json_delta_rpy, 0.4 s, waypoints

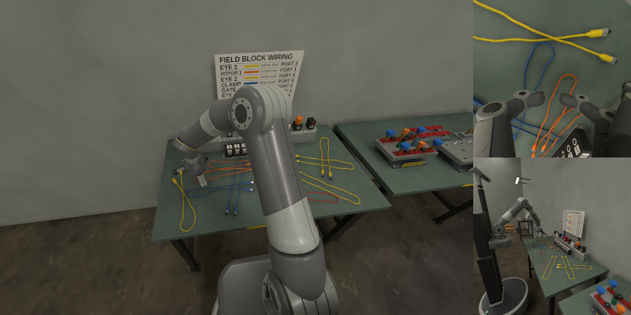R 592 255 73, 14 -2 -99, 92 38 13, 24, tips 0 -25 158, 30 124 157, 0 23 160, -30 125 157. Base. Head -8 47. Camera 19 145 815, 67 -9 -73, -14 -99 0

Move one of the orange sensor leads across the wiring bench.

{"arm": {"position": {"x": 91.4, "y": -13.5, "z": 3.7}, "rotation": {"roll": 0.7, "pitch": 0.6, "yaw": -5.7}, "thumb": {"thumb_x": 0.0, "thumb_y": 0.3, "thumb_z": -0.2}, "index": {"index_x": 0.0, "index_y": 0.3, "index_z": -0.3}, "middle": {"middle_x": 0.0, "middle_y": -0.1, "middle_z": 0.1}, "ring": {"ring_x": 0.0, "ring_y": -0.6, "ring_z": -0.1}}, "base": {"forward": -0.1, "left": 0.0, "turn_left": 0.0}}
